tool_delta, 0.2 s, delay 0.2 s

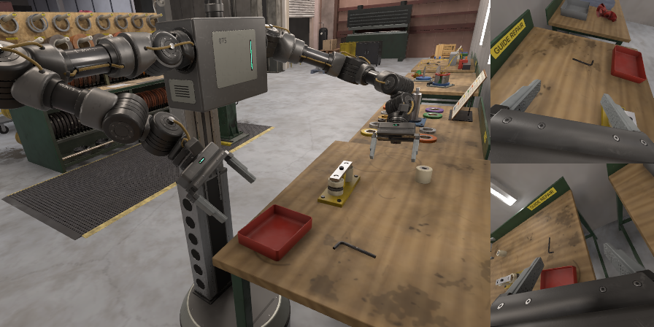R -42 329 582, 72 67 -20, -53 34 -77, 110. L 447 399 908, -37 60 -71, -86 7 51, 110. Base. Camera 592, -3 40 92, 100 7 0

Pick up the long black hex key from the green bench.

R499501499 L501501501 B500500595
